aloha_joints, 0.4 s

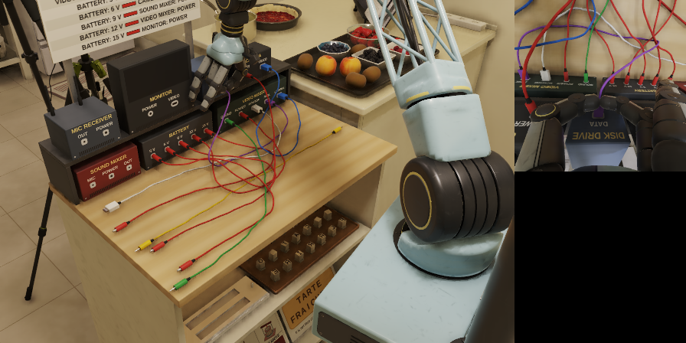R joints 42 45 27 83 -17 49 -96, 793 -321 171, 15 4 -99, 13 99 6, 0, tips 0 -12 159, 30 105 172, 0 8 162, -30 95 176. Torso joints 493. Camera -56 687 832, 48 -65 -59, -81 -59 0
[0.740, 0.781, 0.463, 1.456, -0.297, 0.852, -1.672, 0.00, 0.000, -0.012, 0.159, 0.030, 0.105, 0.172, 0.000, 0.008, 0.162, -0.030, 0.095, 0.176, 0.493]

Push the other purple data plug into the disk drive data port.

[0.745, 0.770, 0.467, 1.471, -0.299, 0.831, -1.678, 0.00, 0.000, 0.005, 0.147, 0.030, 0.109, 0.170, 0.000, -0.019, 0.142, -0.030, 0.095, 0.176, 0.493]
